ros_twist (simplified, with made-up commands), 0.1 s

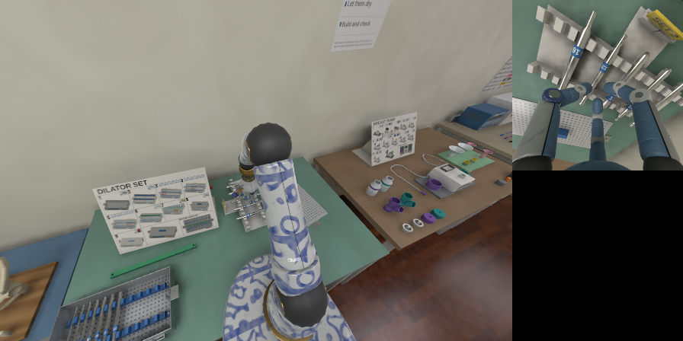R 510 -24 76, -1 -1 -100, 100 1 -1, 21, tips 0 -18 147, 16 10 147, -16 9 147. Base. Camera 17 123 768, 67 -25 -70, -34 -94 0

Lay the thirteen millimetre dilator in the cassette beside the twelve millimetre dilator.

twist: {linear: {x: -0.001, y: -0.002, z: -0.009}, angular: {x: 0.00, y: 0.00, z: 0.00}}
gripper: {position: 0.021}
thumb: {thumb_x: 0.000, thumb_y: 0.000, thumb_z: 0.000}
index: {index_x: 0.000, index_y: 0.000, index_z: 0.000}
middle: {middle_x: 0.000, middle_y: 0.000, middle_z: 0.000}
cmd_vel: {linear: {x: 0.000, y: 0.000}, angular: {z: 0.00}}
